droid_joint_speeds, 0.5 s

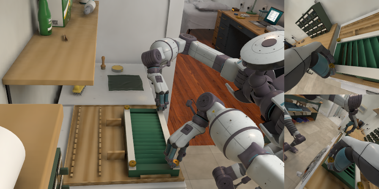R joints 136 65 -92 120 126 -67 -50, 573 -168 79, -1 4 -100, -17 98 4, 23, tips 21 36 154, 34 80 155, 9 79 155. L joints 134 63 -85 142 63 -107 105, 582 243 81, 3 2 -100, -84 -54 -4, 22, tips 21 -37 153, 33 -78 155, 9 -81 156. Torso joints 265. Base. Camera 873 1059 825, -14 -87 -48, -99 13 7

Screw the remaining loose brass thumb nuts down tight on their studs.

[0.17, 0.17, -0.14, 0.29, -0.56, 0.39, 1.09, 0.96, 0.003, 0.025, -0.006, -0.003, -0.010, -0.003, -0.001, -0.011, -0.005, -0.05, 0.30, 0.07, 0.05, -0.05, 0.63, -0.88, 0.97, 0.002, -0.018, -0.004, 0.000, 0.009, -0.001, -0.001, 0.008, -0.003, -0.001, 0.000, 0.000, 0.000]
